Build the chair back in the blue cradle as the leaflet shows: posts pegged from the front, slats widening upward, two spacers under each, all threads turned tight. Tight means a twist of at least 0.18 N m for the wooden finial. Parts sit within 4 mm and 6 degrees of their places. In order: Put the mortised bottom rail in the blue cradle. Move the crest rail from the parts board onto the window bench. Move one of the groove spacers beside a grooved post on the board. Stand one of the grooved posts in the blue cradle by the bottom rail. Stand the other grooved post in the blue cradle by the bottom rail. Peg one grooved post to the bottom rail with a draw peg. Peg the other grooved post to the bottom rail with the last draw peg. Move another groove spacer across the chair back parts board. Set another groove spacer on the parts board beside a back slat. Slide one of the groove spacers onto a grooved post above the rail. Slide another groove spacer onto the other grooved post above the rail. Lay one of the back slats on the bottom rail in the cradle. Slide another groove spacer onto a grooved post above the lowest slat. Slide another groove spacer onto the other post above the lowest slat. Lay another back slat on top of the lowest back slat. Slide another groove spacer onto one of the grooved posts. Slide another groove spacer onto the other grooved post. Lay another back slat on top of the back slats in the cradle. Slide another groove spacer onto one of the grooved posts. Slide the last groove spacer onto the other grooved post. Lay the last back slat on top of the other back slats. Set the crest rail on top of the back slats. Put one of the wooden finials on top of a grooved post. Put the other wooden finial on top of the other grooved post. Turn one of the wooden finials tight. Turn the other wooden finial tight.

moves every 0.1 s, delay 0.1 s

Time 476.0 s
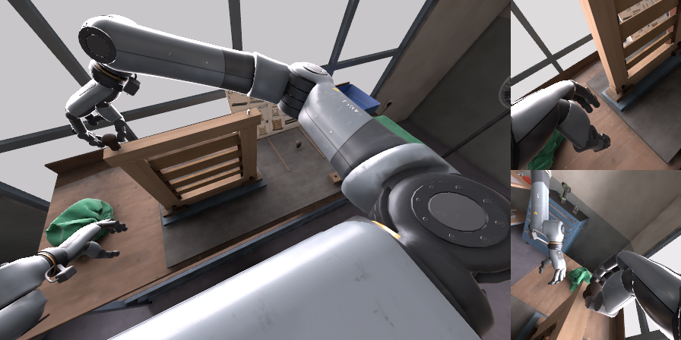C555 R411574322489599491410486458024t517526624i525566625m506566624r487542557e524548331 L390642280524597509517505402056t517490624i527418625m506417625r484417621e382544181 E476555

R500501500502500495500
R500500501
hold
hold
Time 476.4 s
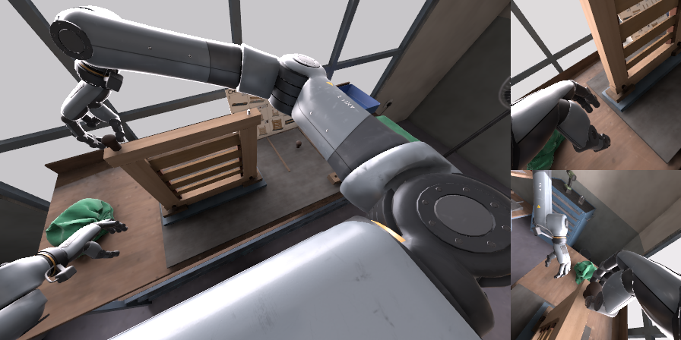C555 R411575322498600495409496458023t517526624i525566625m506566624r487542557e520545330 L390642280524597509517505402056t517490624i527418625m506417625r484417621e382544181 E476555

hold
Ri499487496r500501499
R501500500
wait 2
R501501501500518499500
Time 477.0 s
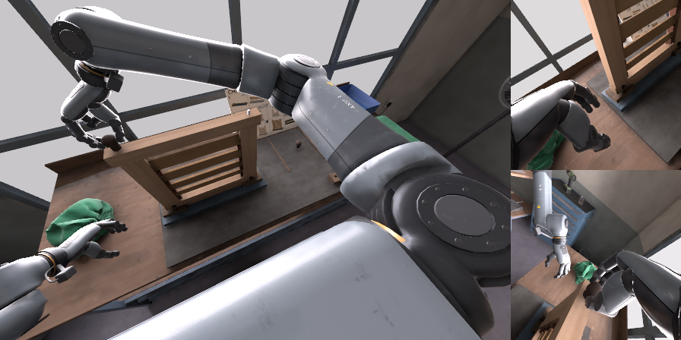C555 R411575322497600495409495458023t517526624i525566625m506566624r486543556e520545330 L390642280524597509517505402056t517490624i527418625m506417625r484417621e382544181 E476555

R501501501500535499500e518485506
R501501500500542500500
R501501500500543500500
R500501500500543499500
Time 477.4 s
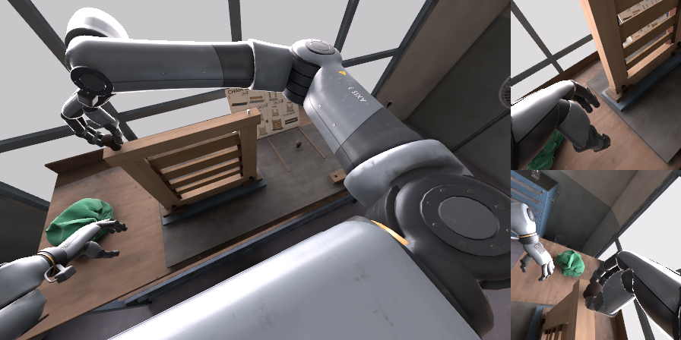C555 R411574322496600496400497505023t517526624i525566625m506566624r486543556e525540332 L390642280524597509517505402056t517490624i527418625m506417625r484417621e382543181 E476555

R500501501500542499500
R500500501500542500500
R500500500500543500500
R500500500500543499500
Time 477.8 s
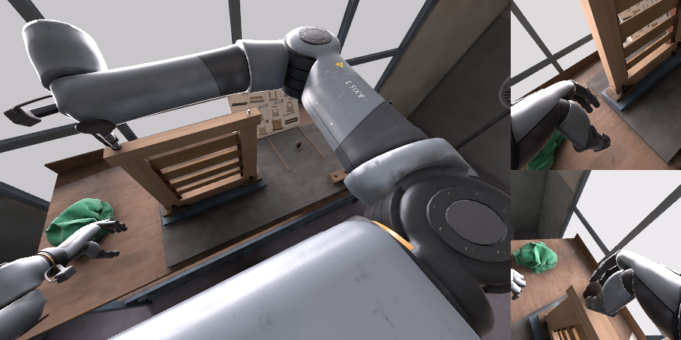C555 R411575322495600497422498563023t517526624i525566625m506566624r486543556e523535330 L390642280524597509517505402056t517490624i527418625m506417625r484417621e382543181 E476555

R500500500500540499500
R500500500500525500500
hold
hold
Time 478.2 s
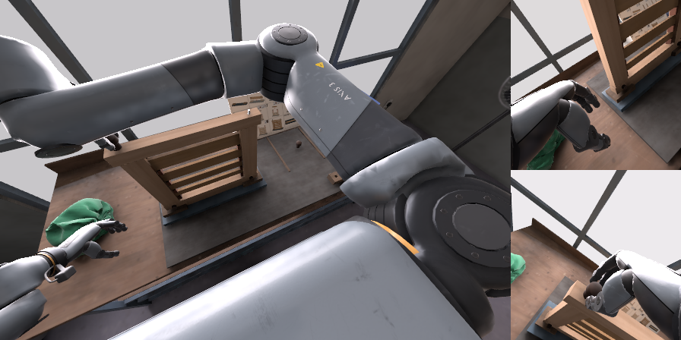C555 R411575322495600500458498591023t517526624i525566625m506566624r486543556e512533325 L391642280524597509517505402056t517490624i527418625m506417625r484417621e383543181 E476555

hold
Rt502516496i499491497m500494498
Rt501505499i500497499m500498499
Rt500499500i500501500m500501500
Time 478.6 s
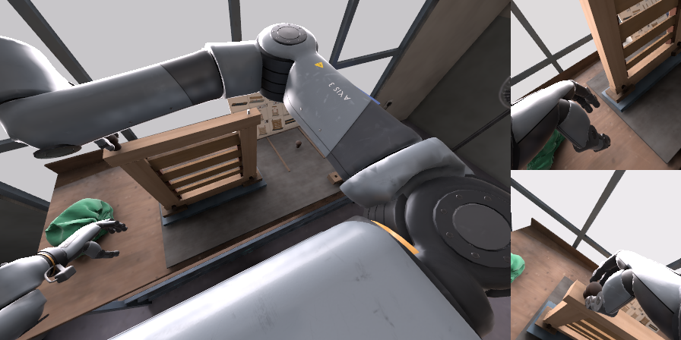C555 R410575322495600500458498591024t517525624i525566625m506566624r486543556e512533325 L390642280524597509517505402056t517490624i527418625m506417625r484417621e382543181 E476555

Rt500499500i500501500m500501500
Rt500499500i500502500m500502500
Rt500498500i500502500m500503500
Rt500495500i501507500m500506500r500499502
Rt500493499i501507500m500507500r500499505
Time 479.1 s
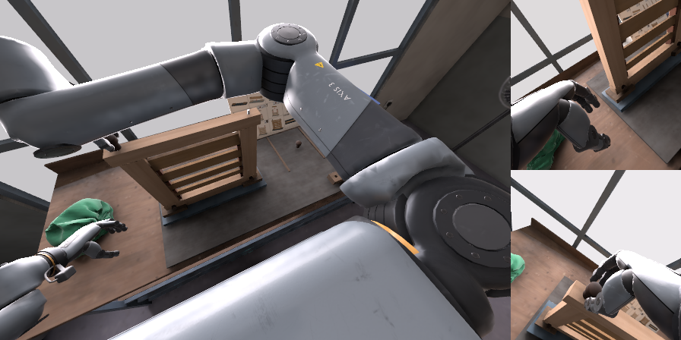C555 R410575322495600499458499591029t517523624i525568625m506568624r486543556e512533325 L390642280524597509517505402056t517490624i527418625m506417625r484417621e382543181 E476555

Rt500496500r500499505
Rt500499500r500499505
Rr500499505
Rr500499504
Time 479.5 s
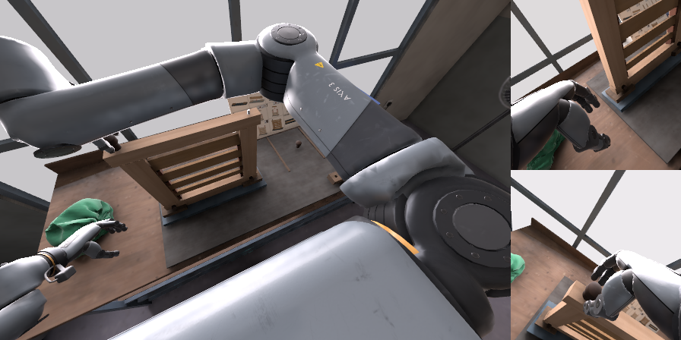C555 R410575322495600499458499591041t517517624i526575625m506575624r487542562e512533325 L390642280524597509517505402056t517490624i527418625m506417625r484417621e382543181 E476555

Rt500501500r500499503
Rr500499502
R500498500
R500494500
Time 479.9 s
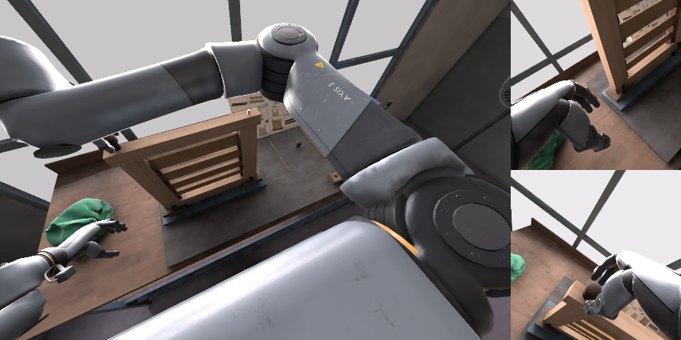C555 R410575322495600499458499591040t517518624i526575625m506575624r487540566e512533325 L390642280524597509517505402056t517490624i527418625m506417625r484417621e382543181 E476555

R500488500e499491498
R500482500
R501478499
R501480499
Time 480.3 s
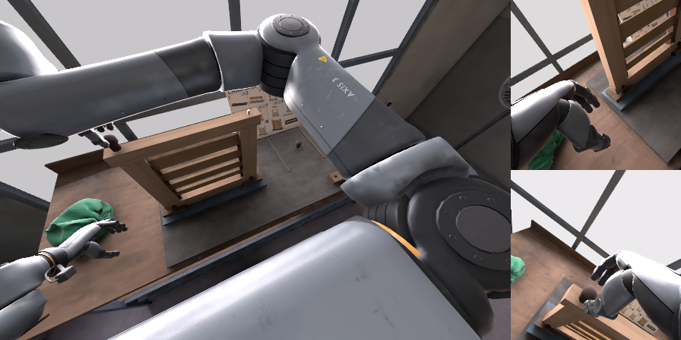C555 R410569322495600499458499591040t517518624i526575625m506575624r487540567e512530324 L390642280524597509517505402056t517490624i527418625m506417625r484417621e382544181 E476555

R501484500
R500491500
hold
hold
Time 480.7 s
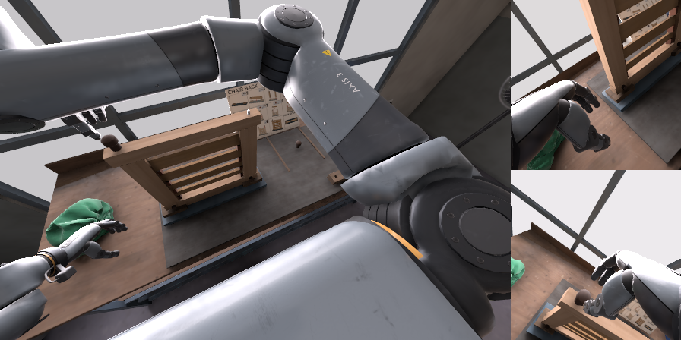C555 R410564322495600499458499591040t517518624i526575625m506575624r487540567e511528324 L390642280524597509517505402056t517490624i527418625m506417625r484417621e382544181 E476555

hold
R509497506t500498500i500502500m500502500
R519493513
R531488521499500500500
R540485526e539496514
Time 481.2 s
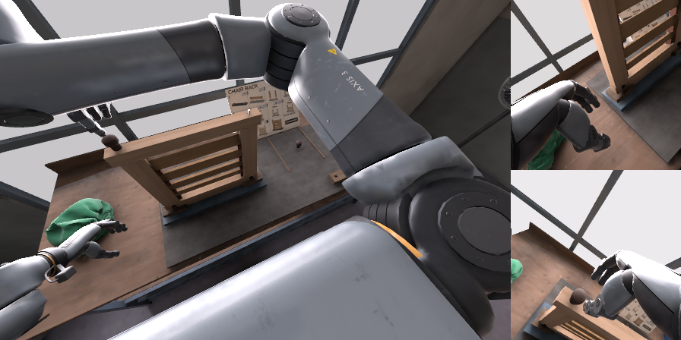C555 R414562325495600500458498591042t517517624i526576625m506576624r487540567e516528326 L390642280524597509517505402056t517490624i527418625m506417625r484417621e383544181 E476555

R545484530e545496513
R546485530e545497510
R546487530e546499507
R546488529e546500504
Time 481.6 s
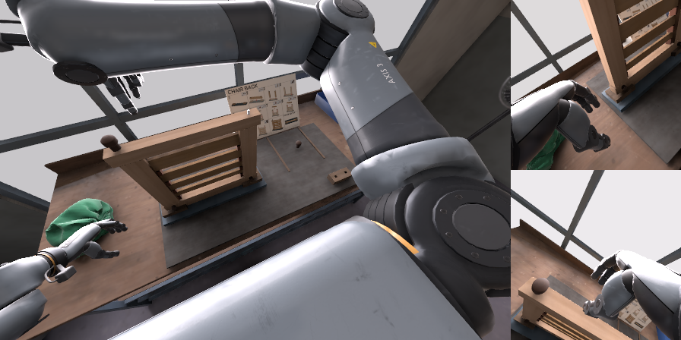C555 R432556337495600499458499591044t517517624i526577625m506577624r487540567e533526331 L390642280524597509517505402056t517490624i527418625m506417625r484417621e382544181 E476555

R546492530e546502501
R547494531499501500500
R549497530499502499500
R549501530500502499500
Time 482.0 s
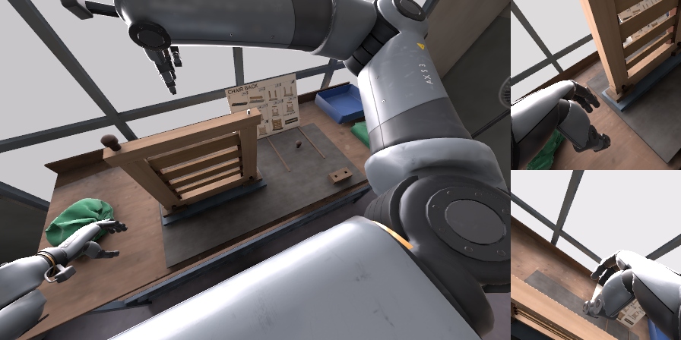C555 R452552350495600499458499591044t517517624i526577625m506577624r487540567e554527332 L390642280524597509517505402056t517490624i527418625m506417625r484417621e382543181 E476555

R548506529500503499500
R547510529499505499500e539504488
R546515528499505499500e537503486
R545520527500505499500e534505485
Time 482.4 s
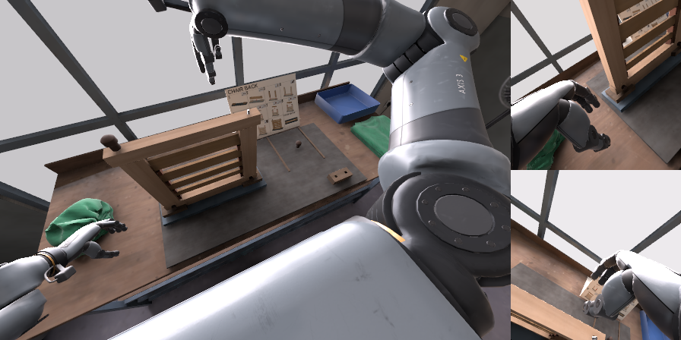C555 R472554362496600499463500593044t517517624i526577625m506577624r487540567e572530328 L390642280524597509517505402056t517490624i527418625m506417625r484417621e382543181 E476555

R543525526500505499500e532506484
R542529526500505499500
R540532524500505500500
R539535523500504500500
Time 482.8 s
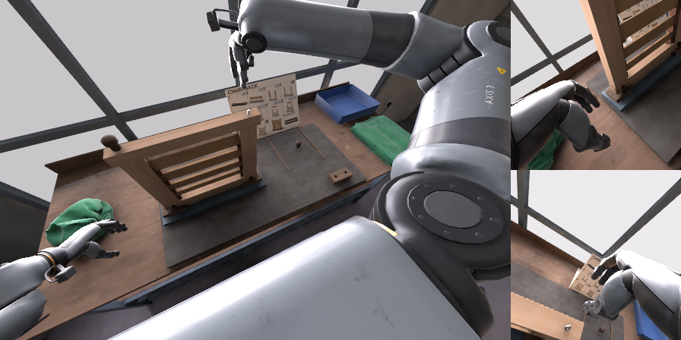C555 R491565374497600499469500595044t517517624i526577625m506577624r487540567e586532321 L390642280524597509517505402056t517490624i527418625m506417625r484417621e382544181 E476555

R537537522500504499500
R536539521501504499500
R534541520501504499500
R533542519500504500500
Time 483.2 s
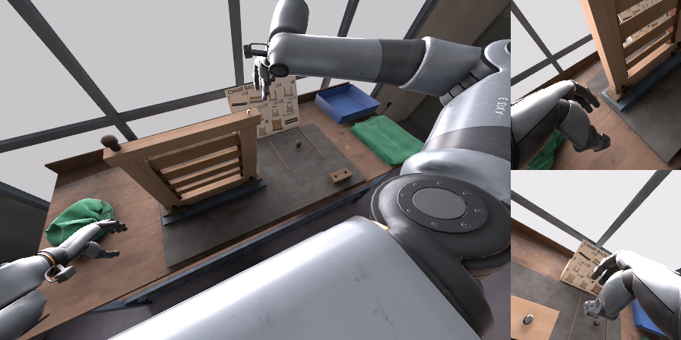C555 R507580383497600499475500597044t517517624i526577625m506577624r487540567e594535315 L390642280524597509517505402056t517490624i527418625m506417625r484417621e382544181 E476555

R532543519500504500500
R532543519500504499500
R531544518500503499500
R530545518501503500500e502509499
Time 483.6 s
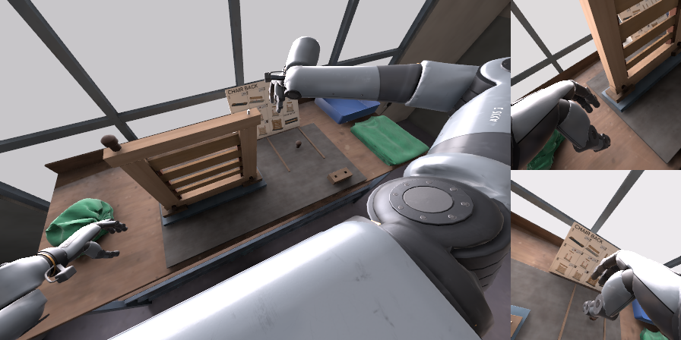C555 R521599392498600499481501598044t517517624i526577625m506577624r487540567e598539312 L390642280524597509517505402056t517490624i527418625m506417625r484417621e382544181 E476555

R529546518501503500500
R529545517500503500500
R529546517500503500500
R528545517501502499500
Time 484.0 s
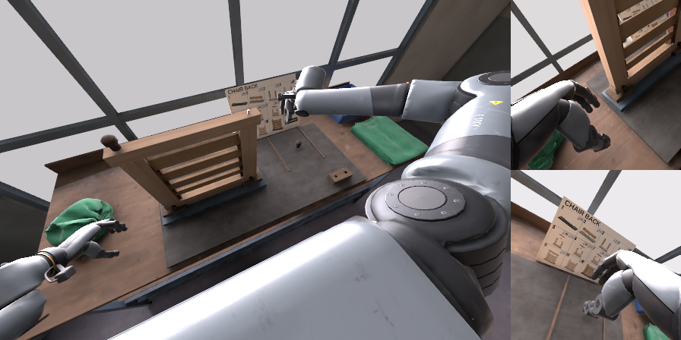C555 R533618400498600498485501599044t517517624i526577625m506577624r487540567e598544312 L390642280524597509517505402056t517490624i527418625m506417625r484417621e382544181 E476555

R528545517501502499500
R527546517501503500500
R527546518501503500500
R527546518
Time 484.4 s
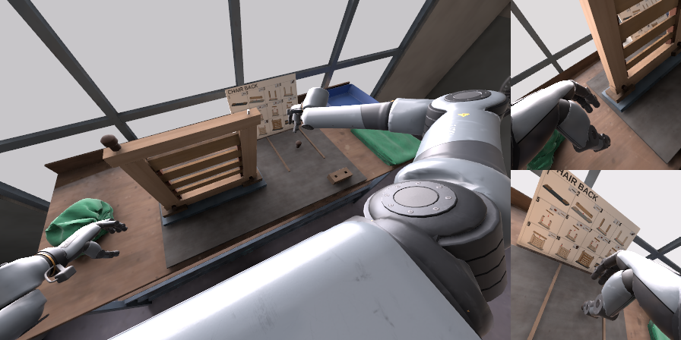C555 R545638407499600499489501599044t517517624i526577625m506577624r487540567e596554314 L390642280524597509517505402056t517490624i527418625m506417625r484417621e382544181 E476555

R526544517500502499500e484525507
R524542516500502499500e480525510
R519533514501502500500e482522507
R513523510
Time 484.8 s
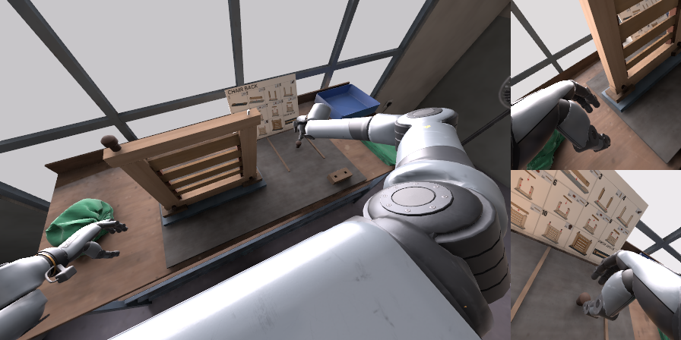C555 R557658414499600498491502600044t517517624i526577625m506577624r487540567e589565318 L390642280524597509517505402056t517490624i527418625m506417625r484417621e382544181 E476555

R507511505
hold
hold
hold
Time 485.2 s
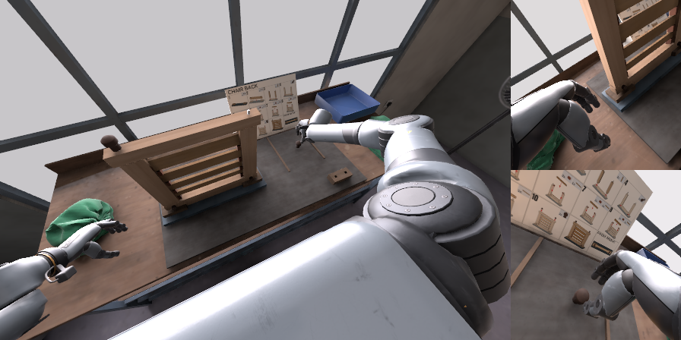C555 R560664417499600499493501600044t517517624i526577625m506577624r487540567e585570319 L390642280524597509517505402056t517490624i527418625m506417625r484417621e382544181 E476555

hold
hold
hold
R499500500
hold
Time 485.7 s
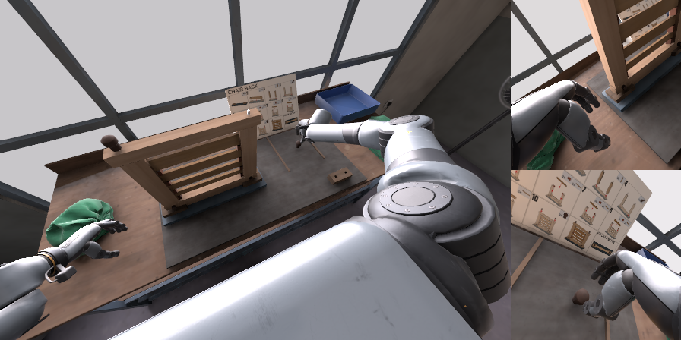C555 R560664417499600499493501600044t517517624i526577625m506577624r487540567e586570319 L390642280524597509517505402056t517490624i527418625m506417625r484417621e382544181 E476555

hold
hold
R500504500
R500509500
R499515500
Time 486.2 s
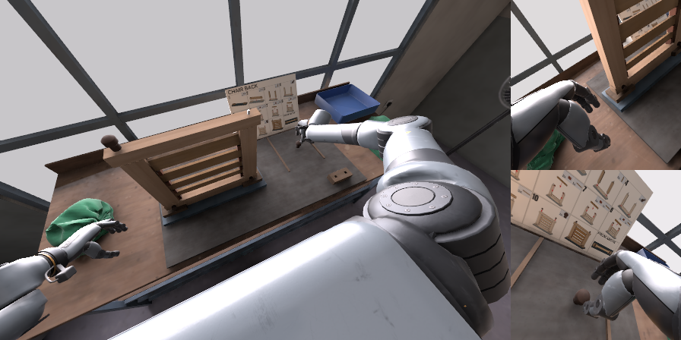C555 R560665417499600499493501600044t517517624i526577625m506577624r487540567e585570319 L390642280524597509517505402056t517490624i527418625m506417625r484417621e382544181 E476555

R500517500
R500517500
R500515500501501500500
R500511500
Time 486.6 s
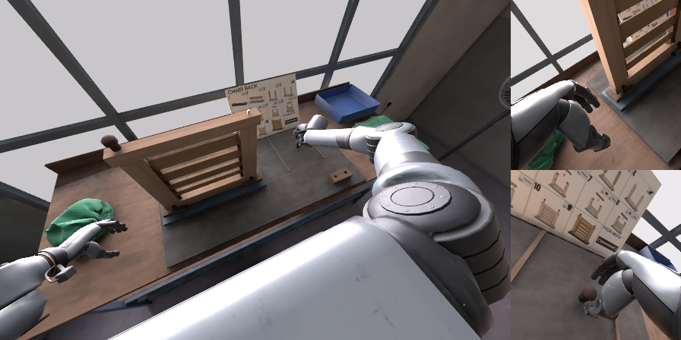C555 R560672417499600499493501600044t517517624i526577625m506577624r487540567e581575319 L390642280524597509517505402056t517490624i527418625m506417625r484417621e382544181 E476555

R500507500
hold
hold
R501500500
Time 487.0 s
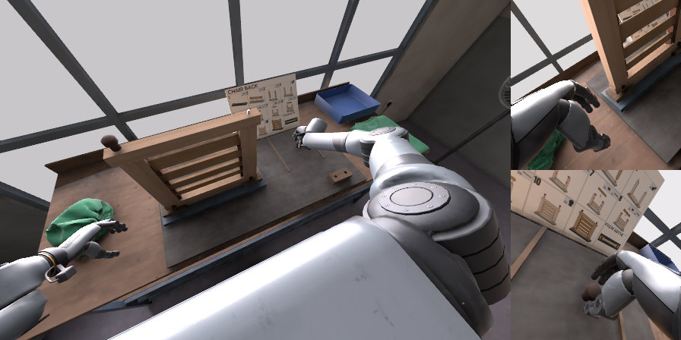C555 R560675417499600499494500600044t517517624i526577625m506577624r487540567e579578319 L390642280524597509517505402056t517490624i527418625m506417625r484417621e382544181 E476555

hold
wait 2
Rt500506500i499495500m500495500
hold
Ri499495500
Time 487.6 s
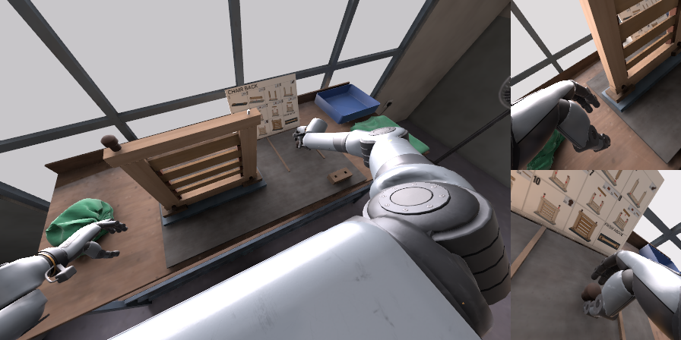C555 R560675417499600499494500600042t517517624i526576625m506576624r487540567e579578319 L390642280524597509517505402056t517490624i527418625m506417625r484417621e382544181 E476555

Rt500505500i499494500m500496500
Rt500504500i499494500m500496500
Rt500504500i499494500m500496500
Rt500499500i500499500m500496501
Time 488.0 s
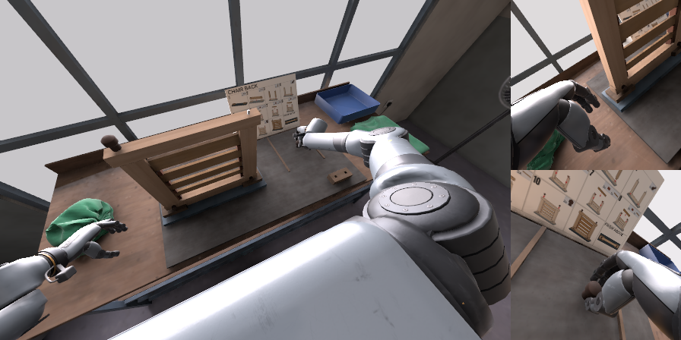C555 R560675417499600499494500600029t517524624i526569625m506570624r487540567e579578319 L390642280524597509517505402056t517490624i527418625m506417625r484417621e382544181 E476555

Rm500496500
Rm500495500
R500500500t500501500m500494500
hold
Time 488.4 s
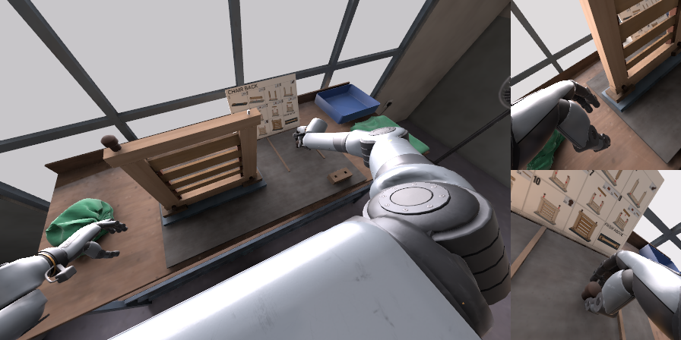C555 R560675417499600499494500600028t517522624i525568625m506565625r487540567e579578319 L390642280524597509517505402056t517490624i527418625m506417625r484417621e382544181 E476555

Rm500495500
Rt500505499i500497499m500498499
Rt501511498i500494499m500497498r500501498
Rt501512498m500497498r500500497
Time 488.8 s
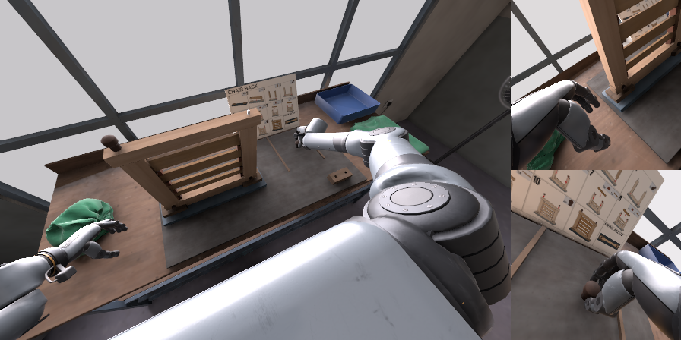C555 R560675417499600499494500600025t517523624i525568625m506561625r487540567e579578319 L390642280524597509517505402056t517490624i527418625m506417625r484417621e382544181 E476555

Rt501513497i499493498m500496498
Rt501514497i499492498m500495498r500500497
Ri499491498r500500497
Rr500500497
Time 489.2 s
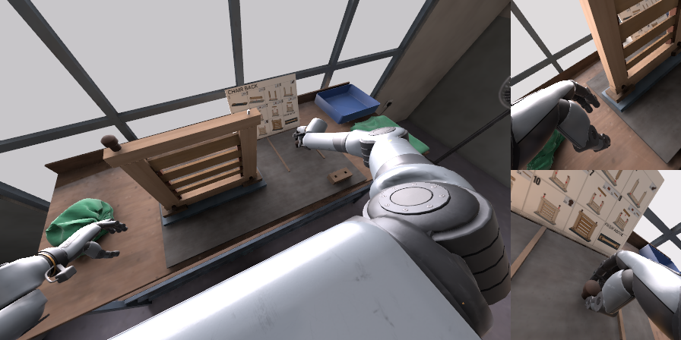C555 R560675417499600499494500600021t516526624i525567625m506560624r487540563e579578319 L390642280524597509517505402056t517490624i527418625m506417625r484417621e382544181 E476555

Rt502514497m500495498r500500497
Rt502515496i499491497
Rr500501497
Rt502516496i499490497
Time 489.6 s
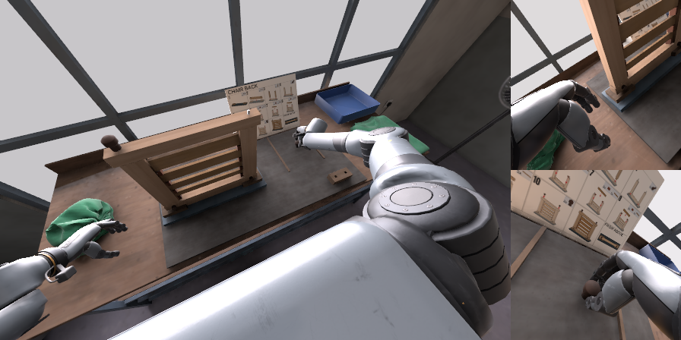C555 R560675417499600499494500600021t516526624i525567625m506560624r487540560e579578319 L390642280524597509517505402056t517490624i527418625m506417625r484417621e382544181 E476555

R500499500m500494498r500501498
R500494500t503516495r500501499
R500488500t503517495i499489497m500494497r500501499
R501482500r500501499
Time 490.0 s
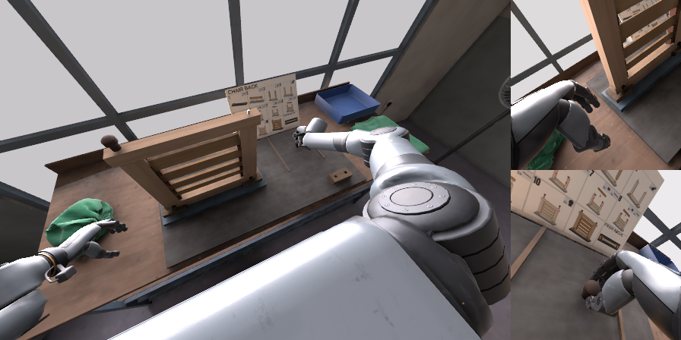C555 R560674417499600499494500600021t516526623i525567625m506560624r487542557e580578319 L390642280524597509517505402056t517490624i527418625m506417625r484417621e382544181 E476555

R500478499
R500479500t502518495
R499484499
R496484496500497500500t502519495i499488497m500494498
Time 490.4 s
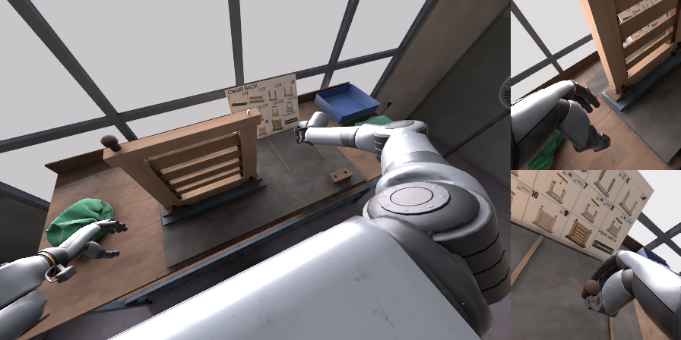C555 R560666417499600500494500600021t517526623i525567625m506559624r486543556e585572319 L390642280524597509517505402056t517490624i527418625m506417625r484417621e382544181 E476555

R492480493500495501500e513481497
R488471489501492502500t502520494e517474496
R484463485502489502500i499487496m500493497
R482457483502488502500
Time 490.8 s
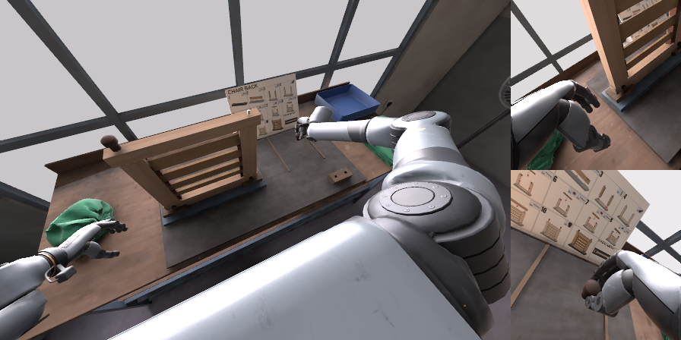C555 R557657414498600501487499599020t517526623i525567625m506560624r486543556e591564317 L390642280524597509517505402056t517490624i527418625m506417625r484417621e382544181 E476555

R480455482502488503500
R479454482502487503500
R479455482501487503500
R479454482501487503500
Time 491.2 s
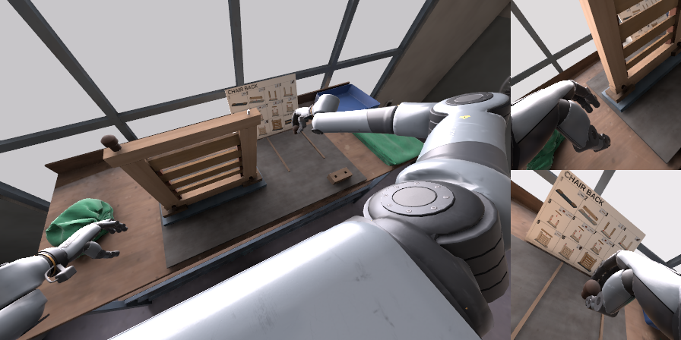C555 R548638407494600504469494595020t516526623i525567625m506559624r486543556e599551312 L390642280524597509517505402056t517490624i527418625m506417625r484417621e382544181 E476555

R480454482502487502500
R480454482502487502500
R479455481502486503500
R478455481502486503500
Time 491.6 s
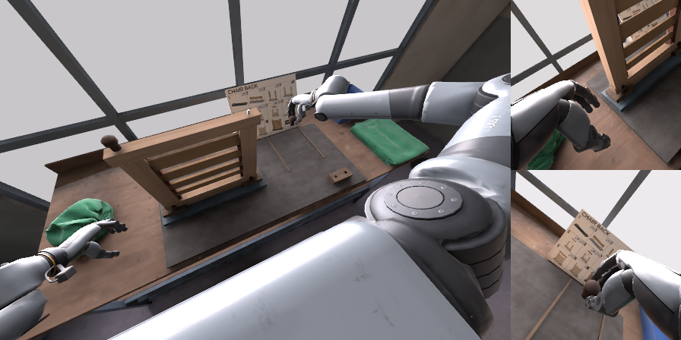C555 R540618399490599506452490587020t516526623i525567625m506559624r486543556e603539306 L390642280524597509517505402056t517490624i527418625m506417625r484417621e382544181 E476555

R478455481502486503500
R477456480502486503500
R476456479502485503500
R475456479502484503500
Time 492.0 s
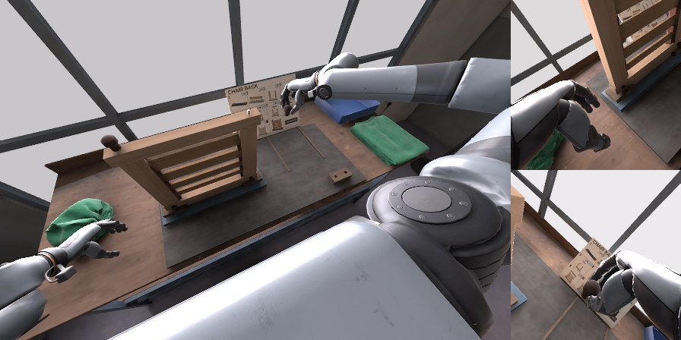C555 R530599391485599507436484575020t516526623i525567625m506559624r486543556e605531301 L390642280524597509517505402056t517490624i527418625m506417625r484417621e382544181 E476555

R474457478502483503500
R473460476502482503500
R471463474503481504500
R469468473503480504500
